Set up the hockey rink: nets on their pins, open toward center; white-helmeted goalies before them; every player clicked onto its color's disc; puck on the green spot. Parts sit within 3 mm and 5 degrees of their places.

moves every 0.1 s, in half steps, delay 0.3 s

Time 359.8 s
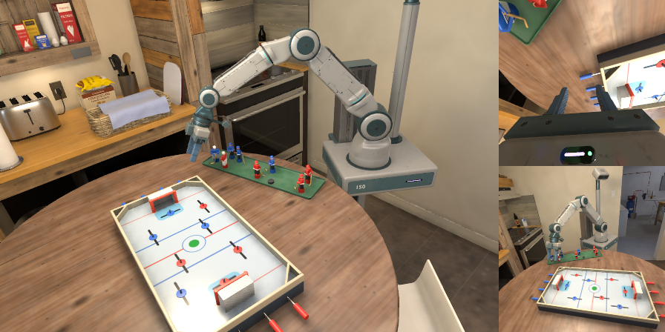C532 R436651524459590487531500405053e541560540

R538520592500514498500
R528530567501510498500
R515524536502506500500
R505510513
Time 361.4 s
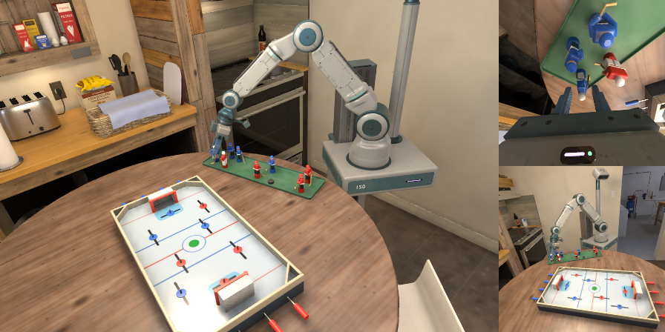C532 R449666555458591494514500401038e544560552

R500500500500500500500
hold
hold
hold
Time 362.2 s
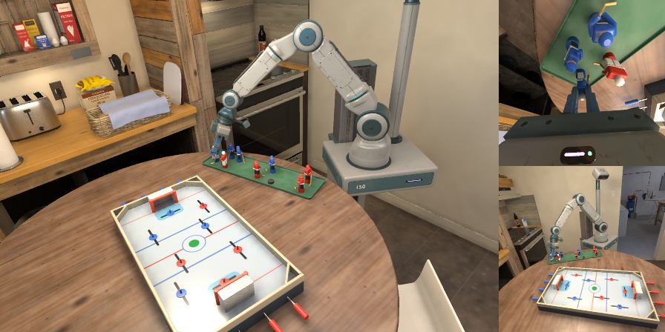C532 R449666555458591494514500401013e545559551

R466452383500484500500
R466460376500484500500
R466466376500484500500
R466468376500482500500
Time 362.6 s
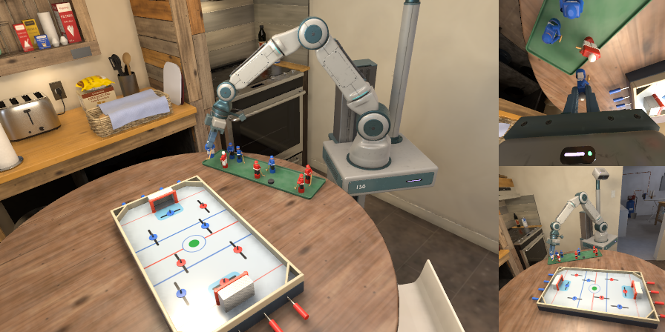C532 R444652539459591490522500402013e546556542

R466470376500482500500e470522462
R467470378500484500500
R466468376498484500500
R466470375498482500500
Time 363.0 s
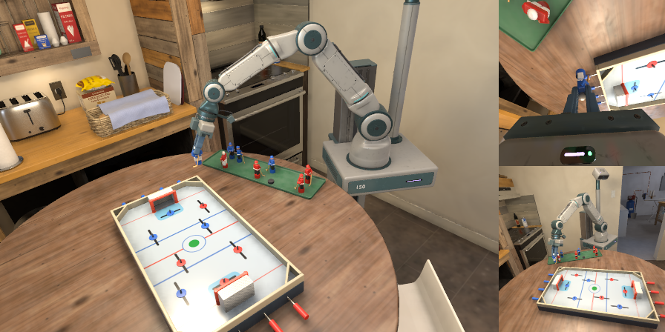C532 R437645512461591486535500406013e540560533

R466478376500482500500
R467490380500484502500
R471518390499486502500
R476544407498488500500
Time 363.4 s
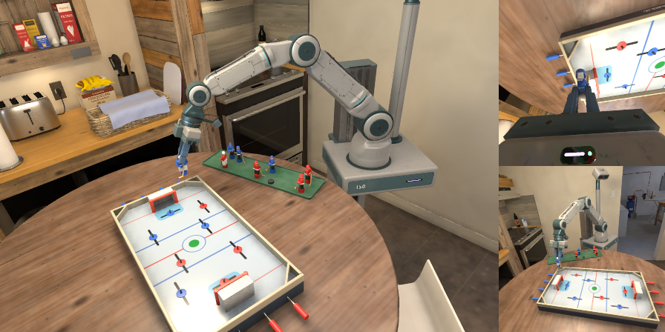C532 R429638485463591480546500411013e531569521

R482562443500492500500
R492562475
R499538494
hold
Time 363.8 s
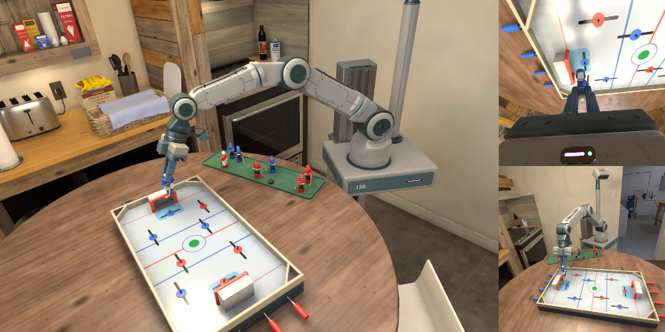C532 R422646462466591477555500417013e523583510

hold
hold
R500502502
R499504502
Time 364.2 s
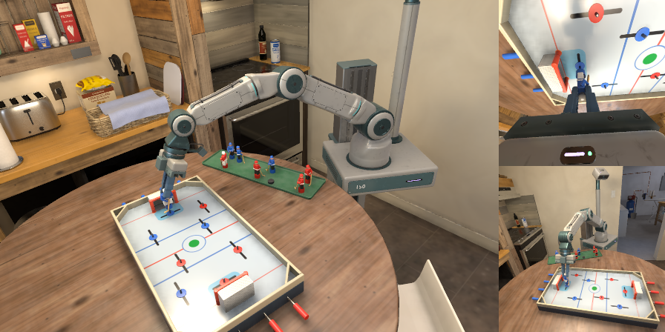C532 R422651461465591477556500417013e522585510

R498508500
R500510500
R500510500
R500510500
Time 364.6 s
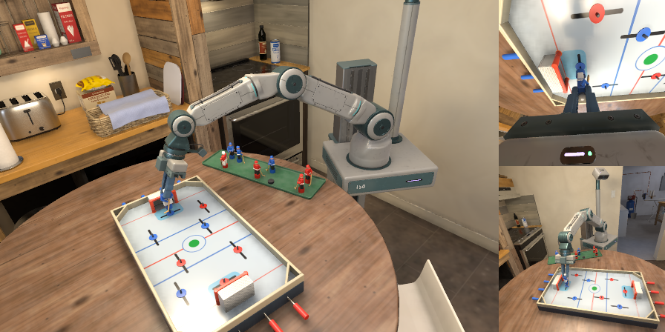C532 R422652461465591477555500417013e522585510

R500512500
R500512500
R500510500
R500510500
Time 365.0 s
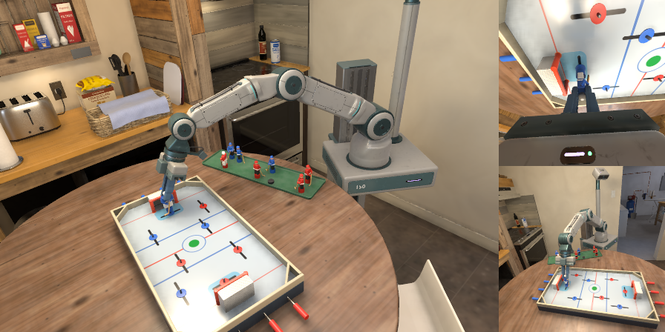C532 R421654461465591477555500417013e521586510

R502512500
R502512500
R500514500
R500520500
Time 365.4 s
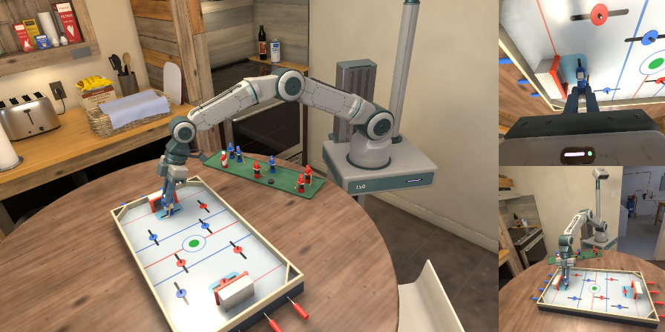C532 R421656461465591477555500417013e521586510

R500524500
R500530500
R500534500501498498500
R500540500
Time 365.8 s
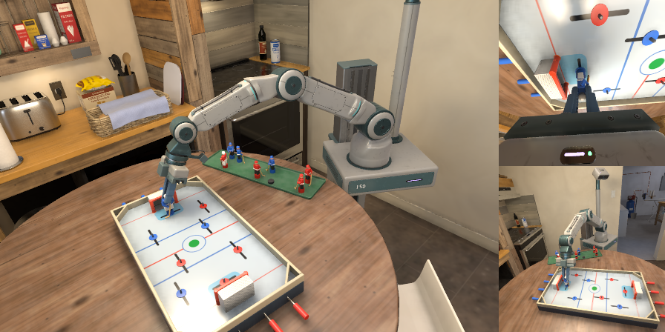C532 R422656461464590476555500417013e521586510

R500542500
R500548498
R500552498
R500558498
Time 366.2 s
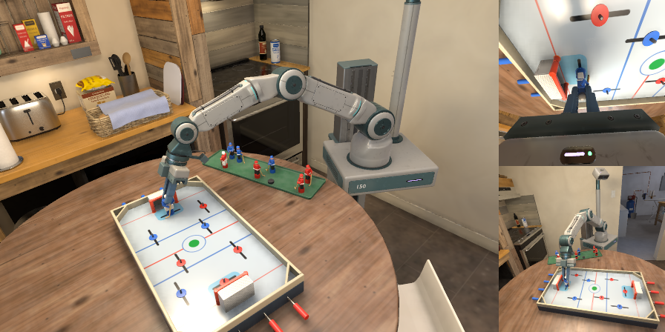C532 R422657461463590476555500417013e521586510

R495506497501500498500
R498506499
hold
hold
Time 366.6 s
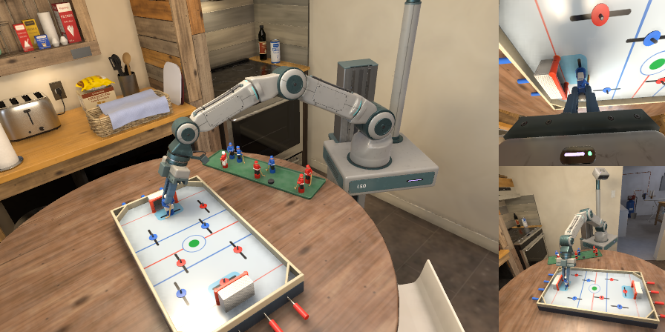C532 R421657461463590476555500417013e522585510

hold
hold
R502504500503498495525
hold
R502502500
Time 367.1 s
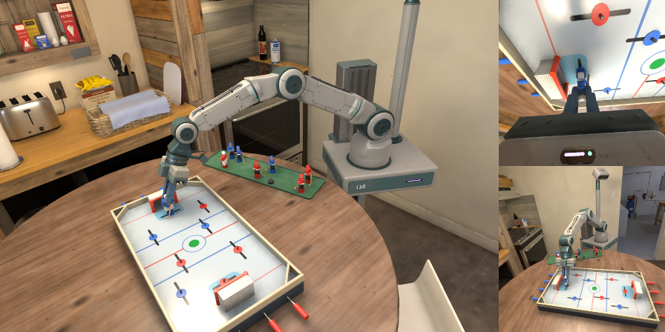C532 R421657461463590476555500417013e522585510

R500492502
R504468507500498500500
R509448520500494500500
R526452557499484502500
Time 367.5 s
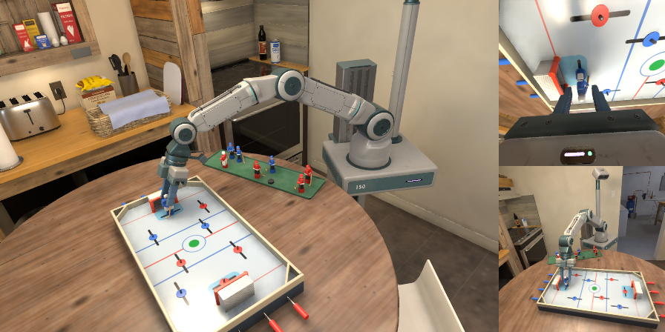C532 R422657461465591476556500417038e521586510

R545470594499476502500
R552486613497470503500
R554498613497468503500
R554508613499468502500
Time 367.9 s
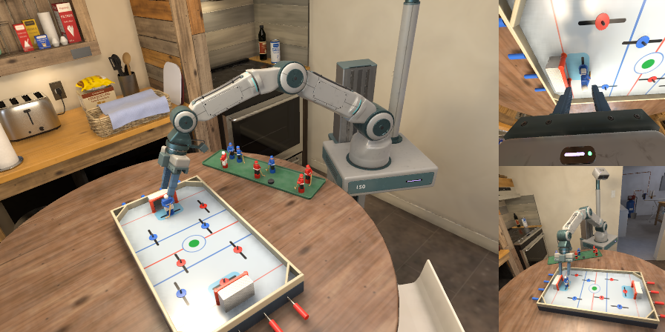C532 R426648470466590473563500422038e527575521

R554510613498470500500
R554510615498470500500
R552510615498468500500e530492598
R552510613496468501500e529498594
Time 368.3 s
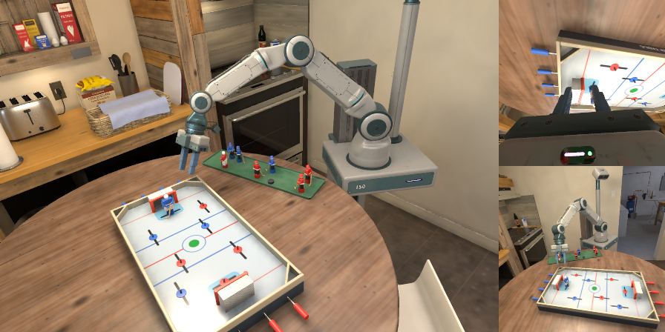C532 R438648494472589464579500439038e535565542

R552512613496468501500e531502585
R551516609496470501500
R547522604498472500500
R538530581498478500500
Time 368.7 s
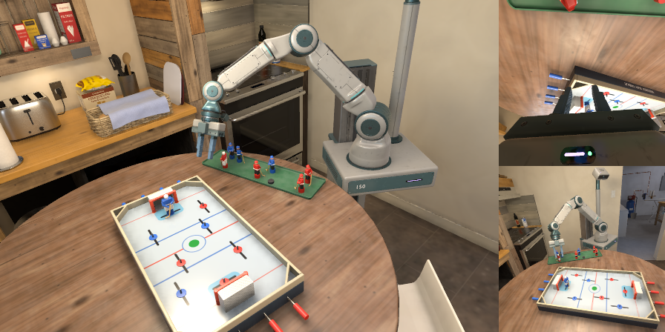C532 R450650519480588456591500458038e542564562

R525534554498484500500
R512524526
hold
R500500500
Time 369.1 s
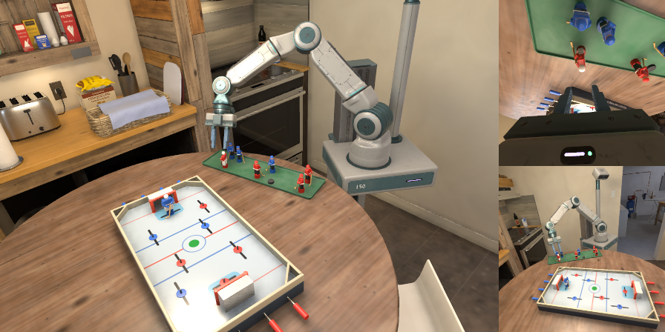C532 R459655539488586451597500476038e546567574

hold
R500502502
R500520500
R500538500502498500500
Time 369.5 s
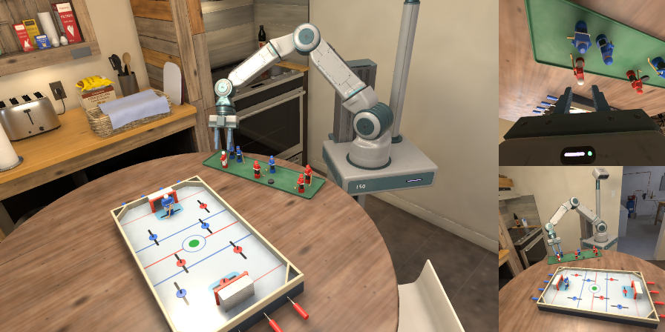C532 R460657541489586451598500478038e546568575

R498544500
R500538500
R502522500
hold
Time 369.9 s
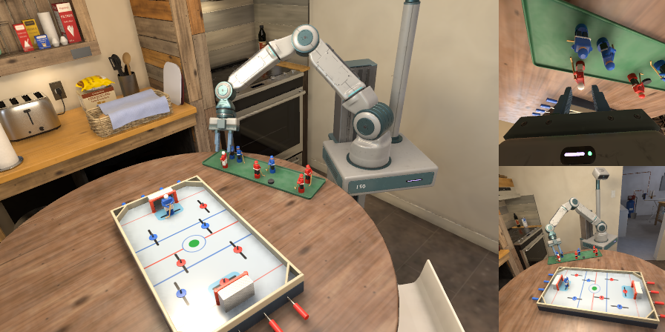C532 R460664541489587451598500479038e543570576

hold
hold
R500500500500500500462
hold
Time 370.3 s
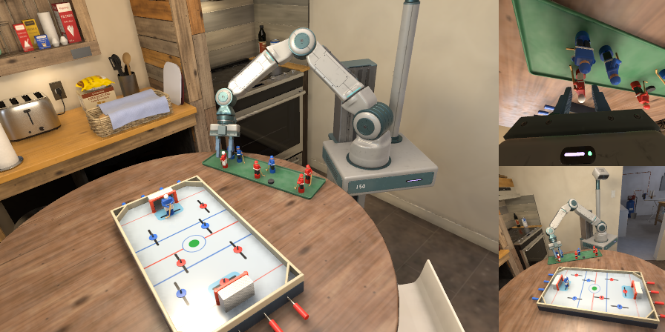C532 R460667541489587451598500479038e542571576

hold
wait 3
R499468494500502500500
R500436482
R506424447500506500500
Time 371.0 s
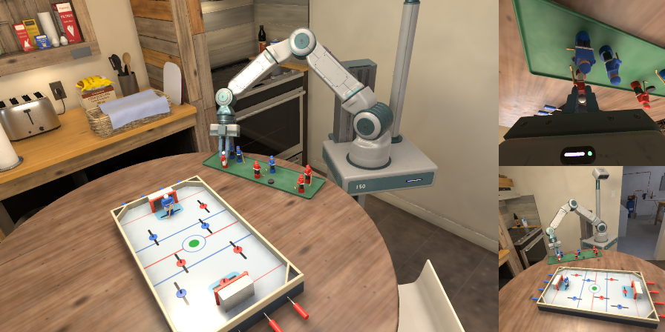C532 R460667541489587451598500479013e542572576

R510432411500512498500
R510450389500516498500
R510468378500518500500
R509480376500518500500e508474440
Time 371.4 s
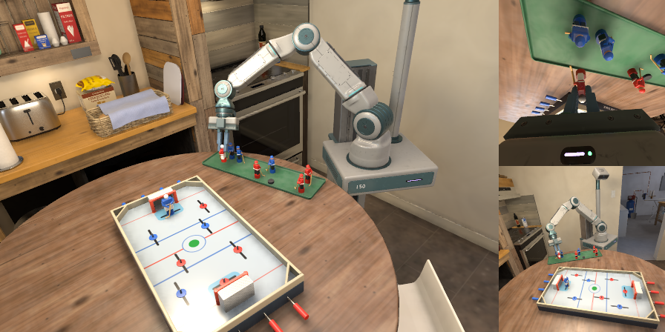C532 R461653530487587452596500474013e547563568

R511486374500518500500
R511490374498518500500
R511492374498518500500
R511490374500518500500
